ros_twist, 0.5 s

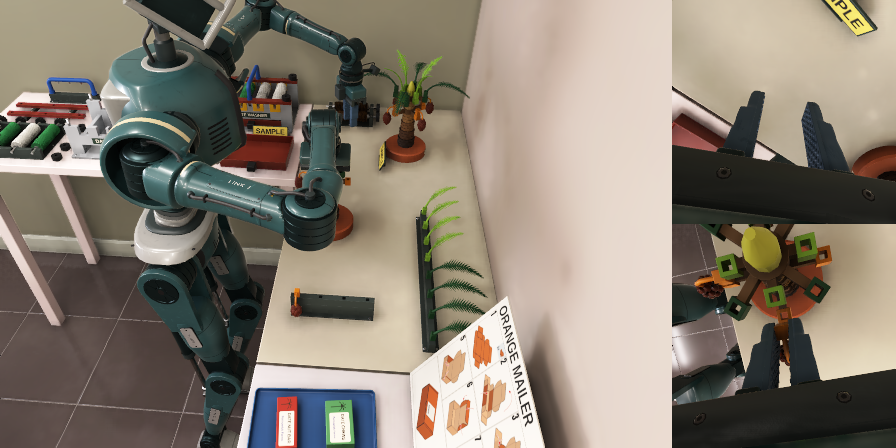R 340 42 1059, 0 34 -94, 100 1 0, 10. L 379 414 1011, 0 1 -100, 45 -89 -1, 35. Base. Camera 429 -978 1823, -5 75 -66, 100 7 0

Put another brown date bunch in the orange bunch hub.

right_twist: {linear: {x: -0.001, y: 0.018, z: -0.013}, angular: {x: -0.02, y: 0.00, z: 0.00}}
right_gripper: {position: 0.000}
left_twist: {linear: {x: 0.000, y: 0.000, z: 0.000}, angular: {x: 0.00, y: 0.00, z: 0.00}}
left_gripper: {position: 0.035}
cmd_vel: {linear: {x: 0.000, y: 0.000}, angular: {z: 0.000}}
